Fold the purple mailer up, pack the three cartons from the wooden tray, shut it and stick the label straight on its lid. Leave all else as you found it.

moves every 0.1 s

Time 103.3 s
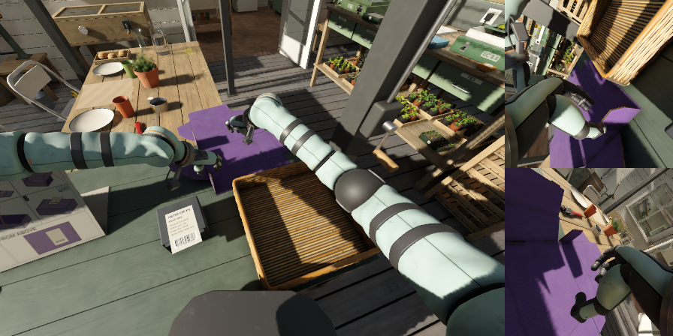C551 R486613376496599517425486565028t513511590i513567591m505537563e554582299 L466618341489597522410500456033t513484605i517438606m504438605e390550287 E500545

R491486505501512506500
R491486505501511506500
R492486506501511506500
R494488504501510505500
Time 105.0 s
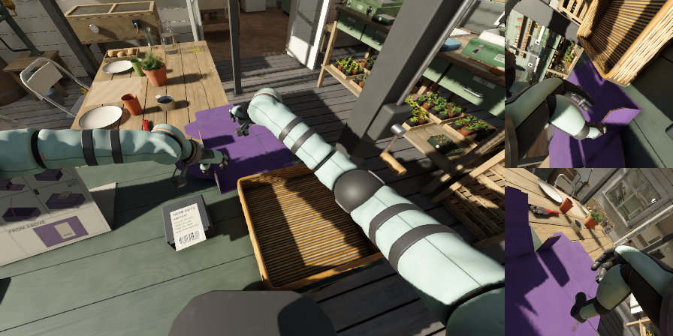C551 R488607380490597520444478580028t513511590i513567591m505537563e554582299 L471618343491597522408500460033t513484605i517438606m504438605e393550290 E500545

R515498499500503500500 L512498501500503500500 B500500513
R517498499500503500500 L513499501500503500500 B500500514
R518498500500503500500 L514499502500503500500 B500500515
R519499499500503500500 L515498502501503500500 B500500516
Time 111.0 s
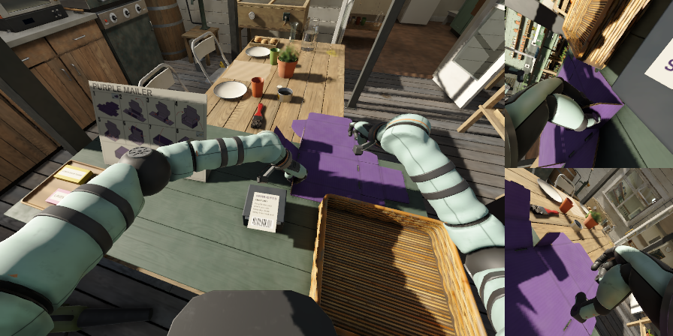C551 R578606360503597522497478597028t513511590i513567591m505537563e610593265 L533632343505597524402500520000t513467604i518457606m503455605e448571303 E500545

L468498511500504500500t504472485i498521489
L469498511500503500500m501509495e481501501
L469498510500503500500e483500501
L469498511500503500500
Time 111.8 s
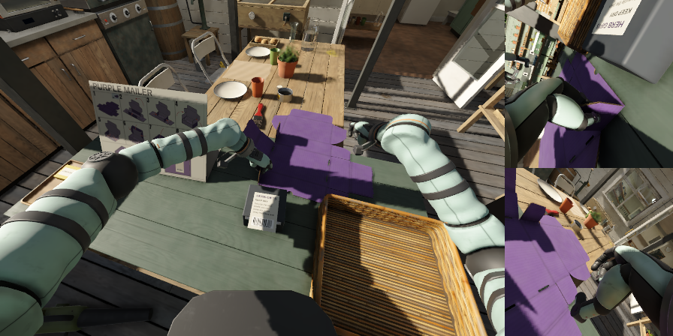C551 R579606360503597522497478597028t513511590i513567591m505537563e610593265 L506632353508597523404501529000t513467604i518458606m503456605e431573302 E500545

L469498512500503501500
L471498510500504500500
L482498506
L494499501
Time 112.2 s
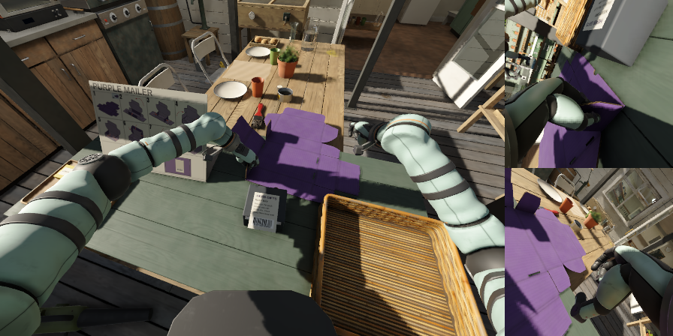C551 R579606360503597522497478597028t513511590i513567591m505537563e611593265 L496632357509597523406501533000t513466604i518458606m503456604e428574301 E500545

hold
hold
hold
hold
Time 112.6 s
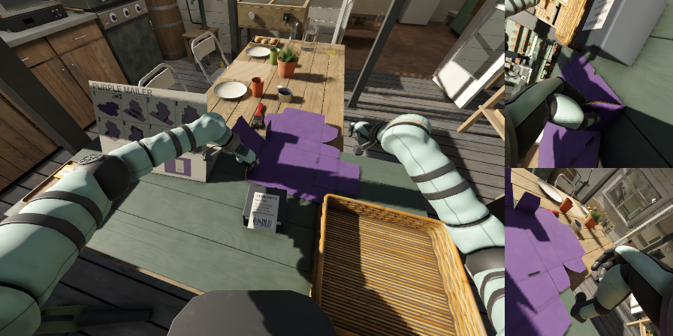C551 R579606360503597522497478597028t513511590i513567591m505537563e610593265 L496632357508597523406500533000t513466604i518458606m503456605e428574301 E500545

L498498498
L498497497
L498497497
hold
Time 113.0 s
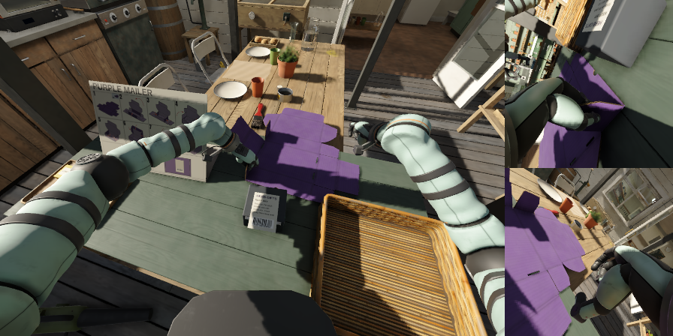C551 R579606360503597522497478597028t513511590i513567591m505537563e610593265 L496632356508597523406500533000t513466604i518457606m503456604e427574301 E500545

hold
Li498522488
Lt503479490i498517492m501506497
Lt501492498i499506498m500502499
Lt500501500i500499500m500499500
Lt500501500
Lt500501500i500498500m500498500
Lt500501499i500497500m500497500
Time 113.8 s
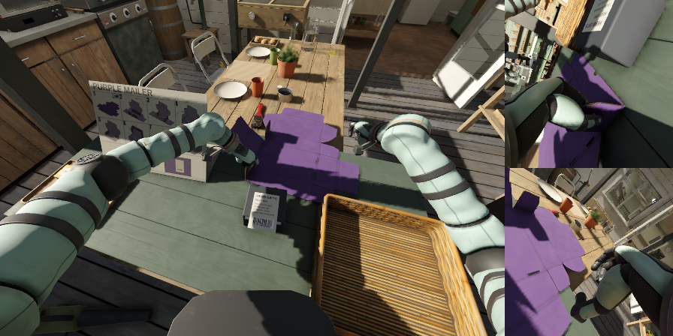C551 R579606360503597522497478597028t513511590i513567591m505537563e610593265 L496632357508597523406500533001t513470605i518457606m503455605e427574301 E500545

Lt500504499i500491500m500494500
Lt500511499i500483499m500489500
Lt500517500i500480499m500485501
Lt500518501i500480499m500485501
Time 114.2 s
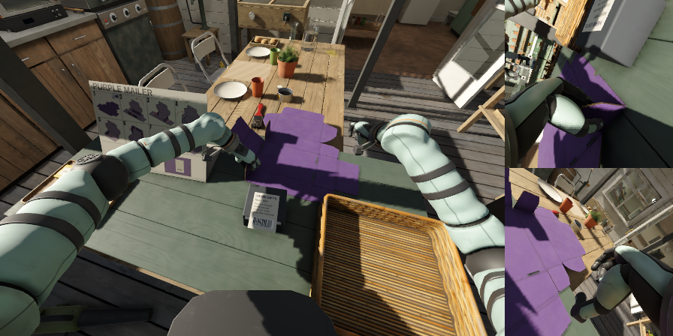C551 R579606360503597522497478597028t513511590i513567591m505537563e610593265 L496632357508597523406500533022t513479604i517444605m503444605e427574301 E500545

Lt500518501i500482500m500482501
Lt500518500i500483500m500481500
Lt500516500i500482500m500480500
Lt500515498m500482499
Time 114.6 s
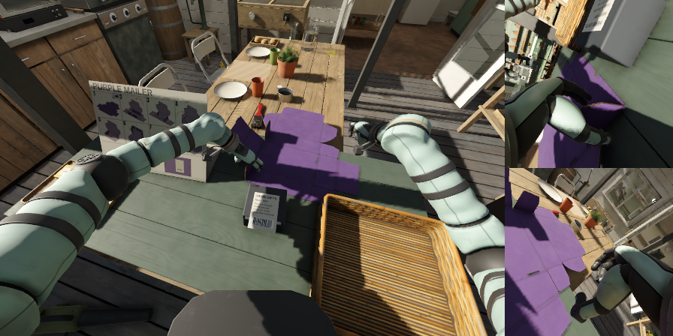C551 R579606360503597522497478597028t513511590i513567591m505537563e610593265 L496632357508597523406500533067t513501605i517421606m503422606e427574301 E500545

Li500493499
Li500495499
hold
hold
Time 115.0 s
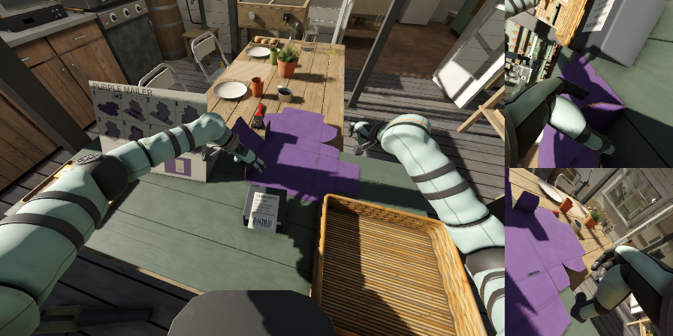C551 R579606360503597522497478597028t513511590i513567591m505537563e610593265 L496632357508597523406500533080t512510603i518411604m503410605e427574301 E500545

Lt500501500
hold
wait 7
L499497498
L499493498
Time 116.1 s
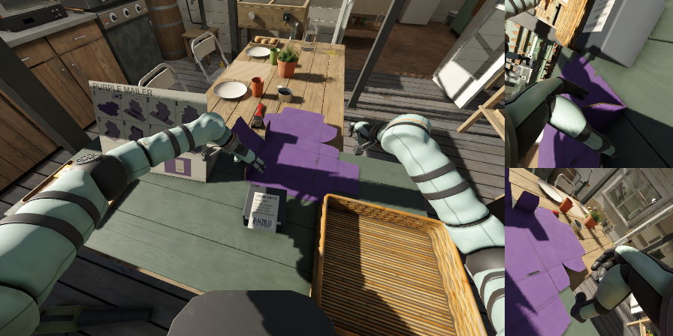C551 R579606360503597522497478597028t513511590i513567591m505537563e610593265 L496631356508597523406500533080t512511603i518410604m503410605e426574301 E500545

L499481499
R500499500500499500500 L500470499e495482505
R502506507501493499500 L503468500500498500500
R504513514503486498500 L506472502499495500500
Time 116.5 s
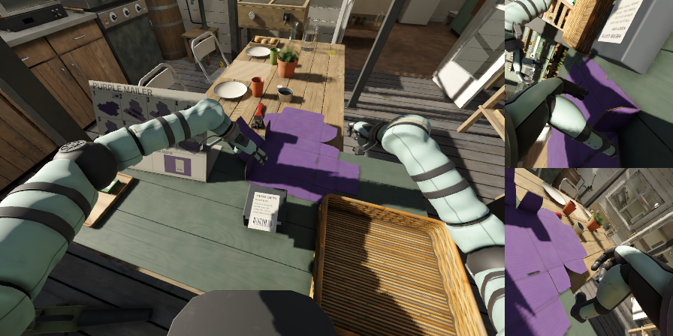C551 R579609363502597523489477597028t513511590i513567591m505537563e611593266 L497620357508597523405500531080t512511603i518410604m503410605e424567303 E500545

R506515517503484497500 L508483504498489500500
R506516518503483497500 L510493506498484499500
R506516518504483497500 L512499507498482499500
R506515518504484497500 L513502507498481500500
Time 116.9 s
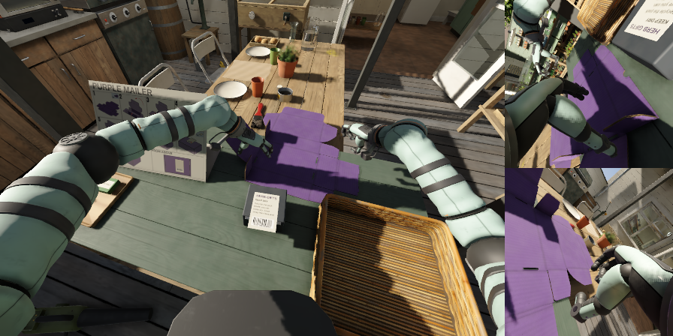C551 R582616370500596528467474591028t513511590i513567591m505537563e610591268 L501618359504598521401501511080t512511603i518410604m503410605e426563304 E500545

R506515518503484497500 L514502507498481500500
R506515518503483497500 L514502506498482499500
R506516517504483497500 L513502507498482499500
R506515516504484497500 L514502507498481499500e518491503
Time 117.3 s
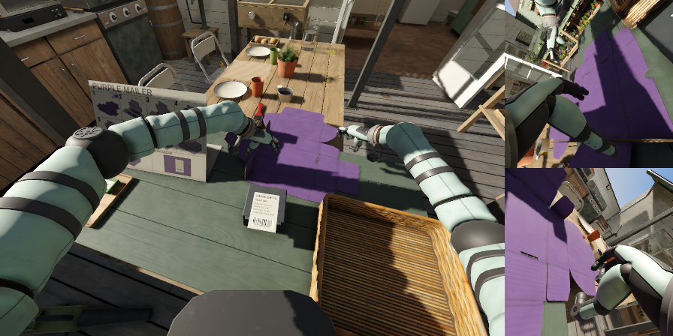C551 R585624380495595532442471576028t513511590i513567591m505537563e606589275 L508620364498599517402502479080t512511603i518410604m503410605e431561305 E500545

R504515514503485497500 L514502507499481500500
R502516510503488497500 L513502507499482500500
R501517506502493498500 L512503507498482499500
R500517503 L512503506498481499500
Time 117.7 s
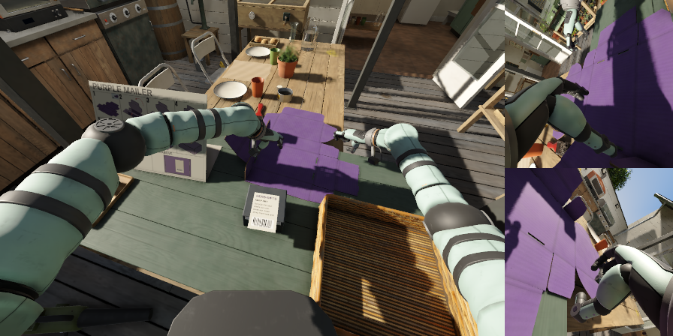C551 R586633384492594534431470566028t513511590i513567591m505537563e597588284 L514622367494599513412501453080t512511603i518410604m503410605e440558306 E500545

R499517500 L510505505498482500500
R499516498 L508508504499484500500
R499509498 L507514503499490500500
L505521501
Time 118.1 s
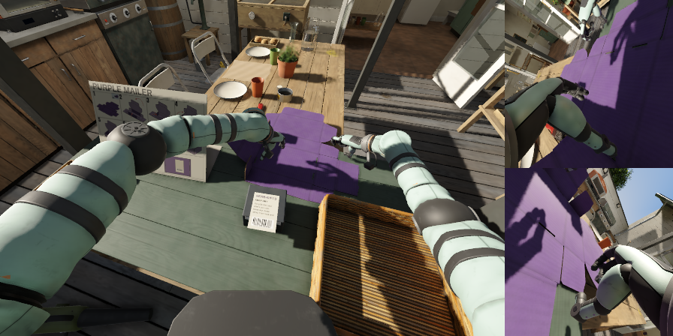C551 R586639385493594534431471566028t513511590i513567591m505537563e593588286 L518628370492599509423499437080t512511603i518410604m503410605e449559306 E500545

L502524500
L500524499
L499521498
L499518498
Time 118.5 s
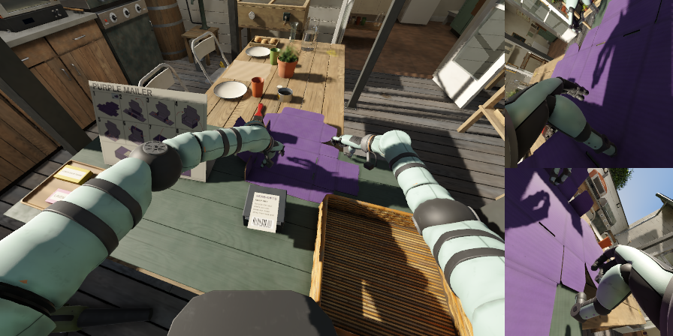C551 R586639385493594534431471566028t513511590i513567591m505537563e593588286 L518638370492599509423499437080t512511603i518410604m503410605e455567303 E500545

L499517498
L498514497
L498509497
hold
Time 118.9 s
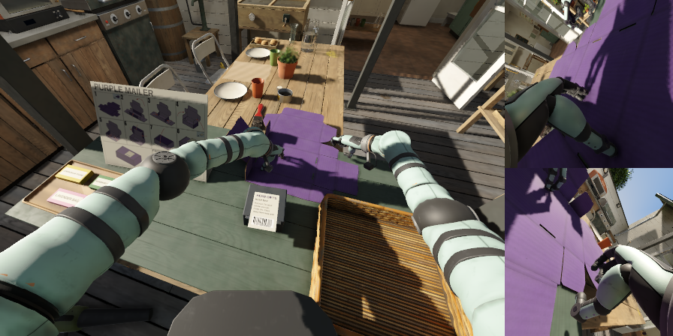C551 R586638385493594534431471566028t513511590i513567591m505537563e593588288 L519642371493599511423502437080t512511603i517410604m502410604e458572303 E500545

hold
Lt501499500i501501500m501500502
hold
Lt501498501m502499503
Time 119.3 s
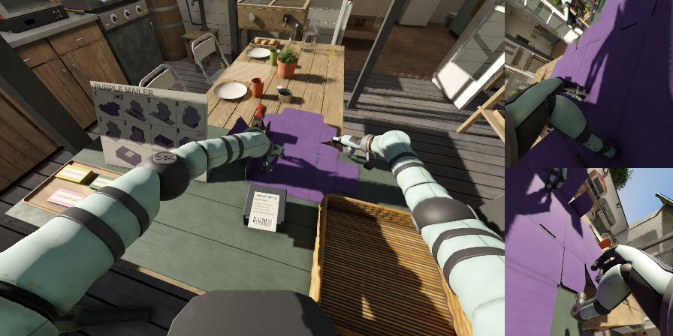C551 R586639385493594534431471566028t513511590i513567591m505537563e592588288 L519642372494599511423502437080t512512602i518411604m503411604e458572302 E500545

R499500501
R499500503 Lt501497501
R499500503
hold
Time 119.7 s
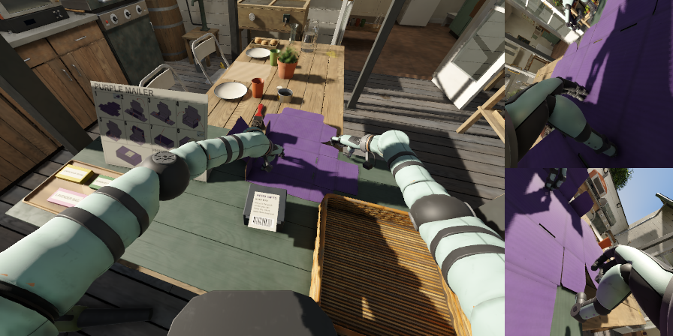C551 R586639386493594534431471566028t513511590i513567591m505537563e591587289 L519642372494599512423503437080t513511603i518411604m503411605e458572303 E500545

Lm501498501
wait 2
Lt501497500m501497501
Lt501496500
Lt501496501
Lt502494502
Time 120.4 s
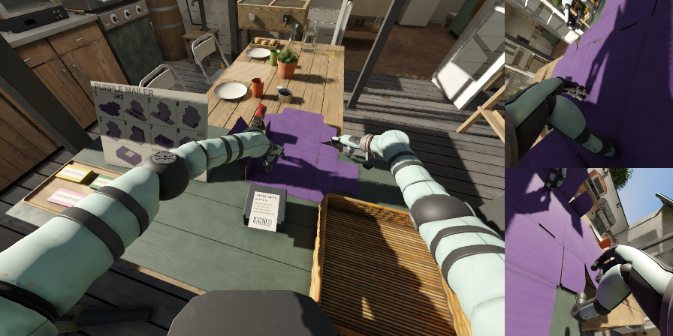C551 R586639386493594534431471566028t513511590i513567591m505537563e592587290 L519642372494599511423502437080t513511602i518411604m503411605e458572303 E500545

Lt502493502
Lt502492502
Lt502491502
Lt502492501m501497501
Lt501494501
hold
Lt501496501m501498501
hold
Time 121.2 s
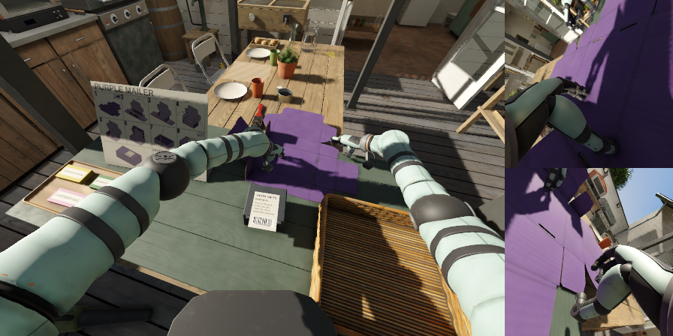C551 R586639386493594534431471566028t513511590i513567591m505537563e591587290 L519641372493599511423502437080t513509603i518411604m504410605e458572303 E500545

hold
Lt501496501
hold
hold
hold
hold
hold
Lm501497500
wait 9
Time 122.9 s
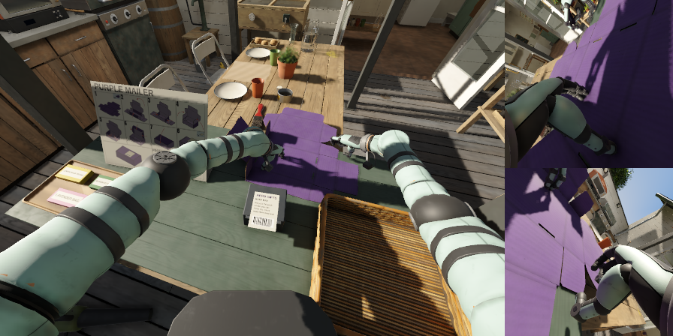C551 R586639386493594534431471566028t513511590i513567591m505537563e591587289 L519641372493599511423502437080t513509603i518411604m504410605e458572303 E500545

R498506500501500500500
R496512500
R495512501501500499500
R495508502
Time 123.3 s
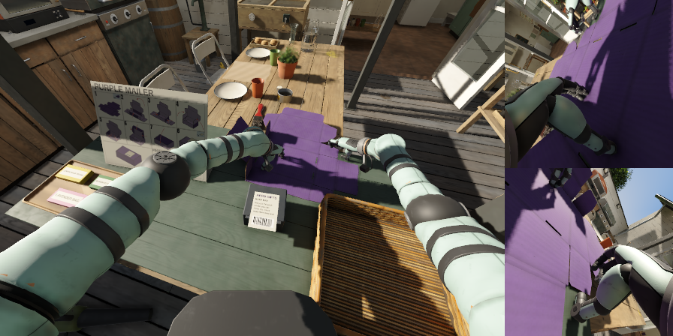C551 R585642386493593535431470566028t513511590i513567591m505537563e589588290 L519641372493599511423502437080t513509603i518411604m504410605e458572303 E500545

R494504503500500500500
R492502503
R492502503
R493501503 Lm500497501
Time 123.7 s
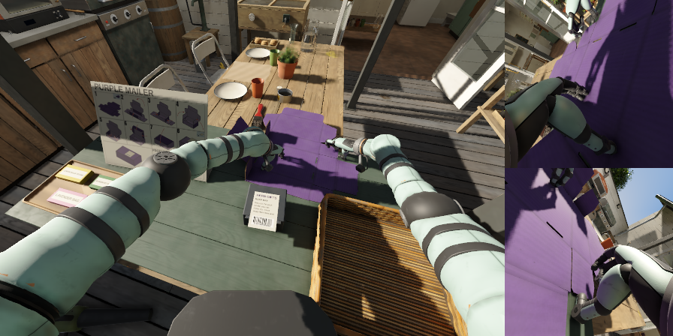C551 R583643387494593536431470566029t511511590i513567591m505537563e587588292 L519642372493599511423501437080t513509603i518411604m503410605e459572303 E500545

R494500502t502500500
R495498502t503501500 Lt501496501
R495494502 Lm502497501
R495491503t505502499
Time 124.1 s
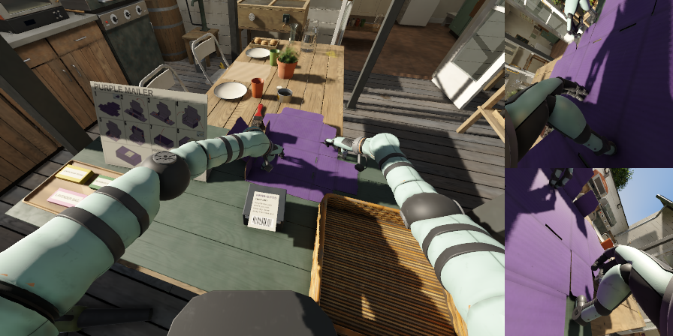C551 R582642387494593535431471566030t510509591i513567591m505537563e588588291 L519641372493599511423502437080t512510603i518411604m503411605e458572303 E500545

R494488502501500502500t505503499
R492486503501499504500t506504498
R490485503501499505500 L498508497498500501500
R487484504502499505500t507504498
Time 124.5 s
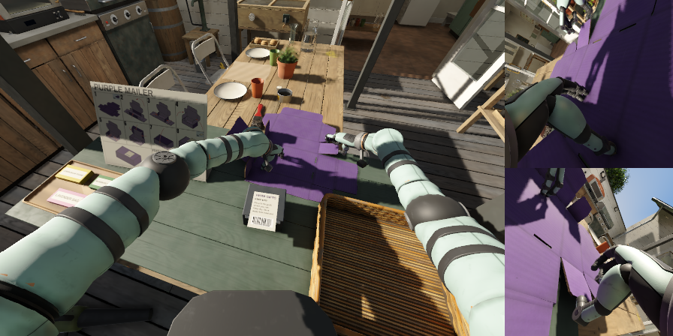C551 R580636388490593537431467564030t510509591i513567591m505537563e589588290 L518642372493599511423502436080t512510603i518411604m502411605e457572303 E500545

R484485505502499506500t508504498 Lt502496501m503496501
R482487506502499506500
R485488506502499505500t500499500
R485489506502499505500t496498501
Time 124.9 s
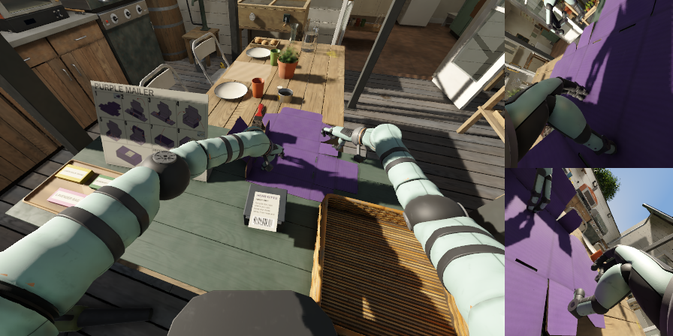C551 R574630390482590539432460562026t517513590i513567591m505537563e589588290 L519641372494599511423502436080t513509603i518411604m503409605e459572302 E500545

R482492507501500504500
R478495508501500502500
R476498509503500499500 Lm503498501
R475501510505500496500
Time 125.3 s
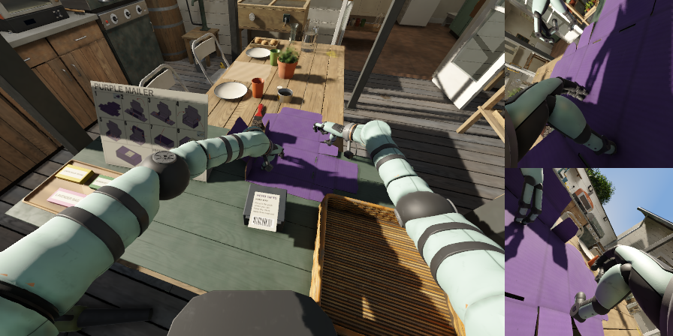C551 R565628393480589542433456560028t513511591i513567591m505537563e585589292 L519641372494599511423502436080t513509603i518411604m503409606e458572303 E500545

R475505509508501493500
R475509508511502490500 Lm503499500
R478514507512502490500
R481517506510502491500
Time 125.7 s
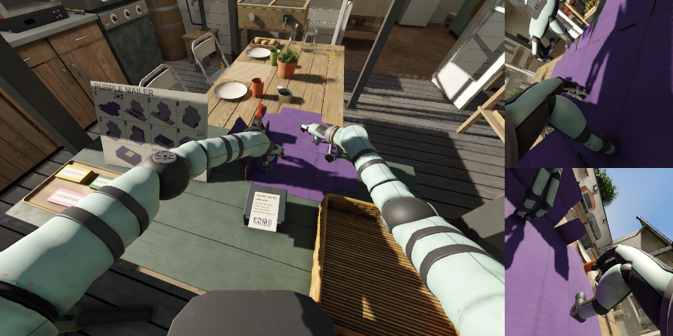C551 R554632397492583555429457555028t513511591i513567591m505537563e579593291 L519641372493599511423502436080t513509603i518411604m503409605e459572302 E500545

R486518505508502493500
R490518504506502495500 Lt502496501
R493515502504501497500
R496511501
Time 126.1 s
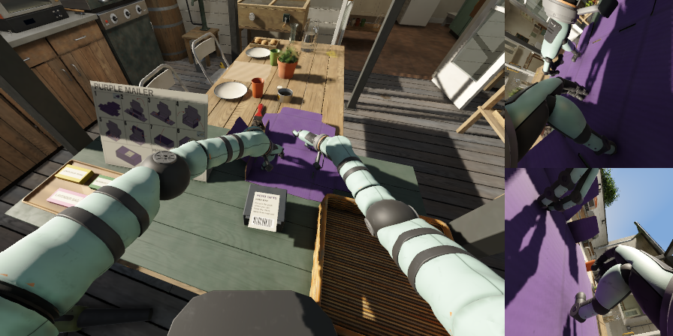C551 R550639399500578563427457553028t513511591i513567591m505537563e572596291 L519641372493599511423502436080t513509603i518411604m503409605e459572302 E500545

R499506500 Lm503500501
R500502500500500500500
hold
hold
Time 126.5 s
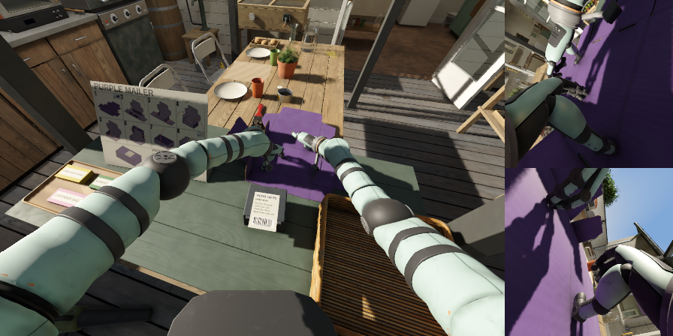C551 R549641399500578563427457553028t513511591i513567591m505537563e571595291 L519641372493599511423502436080t513509603i518411604m503409605e459572302 E500545

hold
Lm503501501
hold
Rt499499499
hold
R500498500
R502490500
R504481499498500501500t501500500 Lm503502502
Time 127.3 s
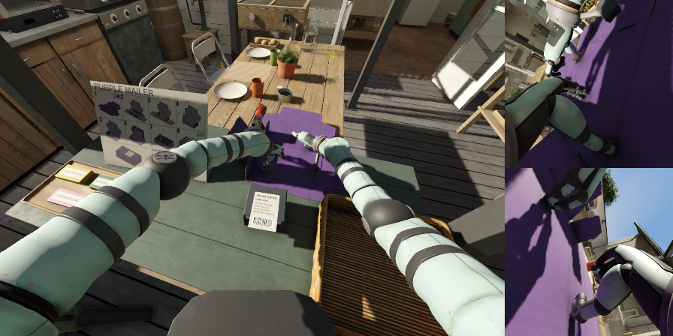C551 R550639399500578563427457553028t512511590i513567591m505537563e572596291 L519641372493599510423501436080t513509603i518411604m503410605e459571302 E500545

R509474496495499505500e524495497
R514469494493497509500e526491499
R519468494491496510500e524488501
R524469493489497510500e522485502
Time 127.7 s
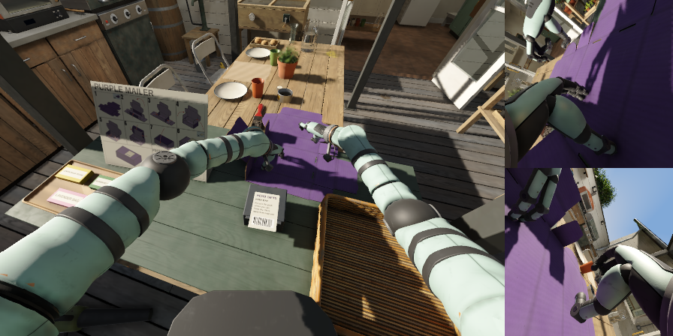C551 R555627397490583555430455555028t513511590i513567591m505537563e583592290 L519641372493599511423502436080t513509603i518411604m503410605e458571302 E500545

R532477490490498509500 Lt502496500
R540486485491499507500
R538494477491499505500 Lm503502501
R530499470490499504500 Lt502496501
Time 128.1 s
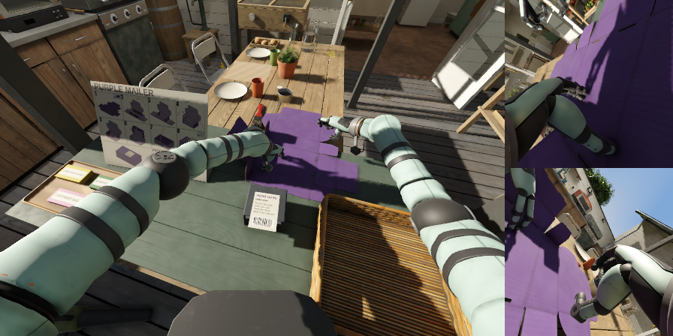C551 R570620389480589542433456560028t513511590i513567591m505537563e594589287 L519641372493599511423502436080t513509602i518411604m504409605e458572302 E500545

R516505464489499501500 Lm503503501
R503510458488499499500
R497512456488499498500
R495513456488499498500
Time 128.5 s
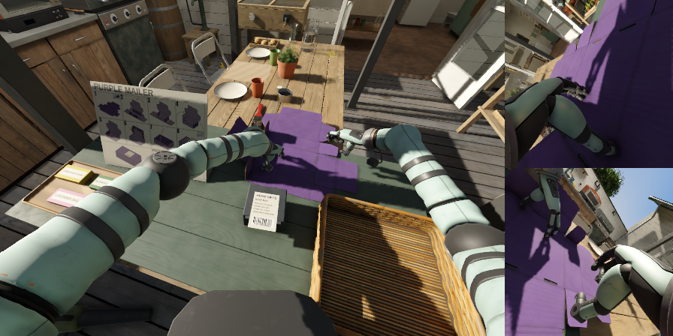C551 R574623371480594526432467566028t513511590i513567591m505537563e606592274 L519641372493599511423502436080t513510602i518411604m504410605e458572302 E500545

R495513456487499499500
R494515456488499499500
R493518457490499499500 Lm503503502
R491521459493499499500
